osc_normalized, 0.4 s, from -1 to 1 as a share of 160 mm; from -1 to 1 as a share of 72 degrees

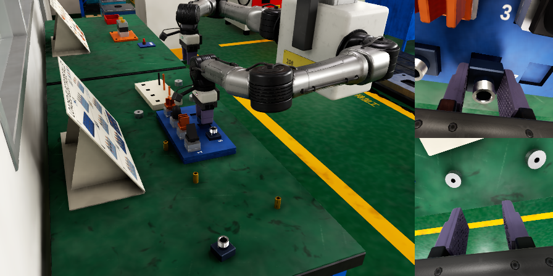R 320 -390 150, 0 0 -100, -14 -99 0, 46. L 422 -78 60, 0 0 -100, -13 -99 0, 40. Base. Camera 951 906 630, -42 -76 -51, -88 48 0

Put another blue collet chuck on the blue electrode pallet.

[0.000, 0.000, 0.000, 0.000, 0.000, 0.000, 0.03, 0.005, -0.002, -0.092, 0.000, 0.000, -0.004, 0.37, 0.000, 0.000, 0.000]
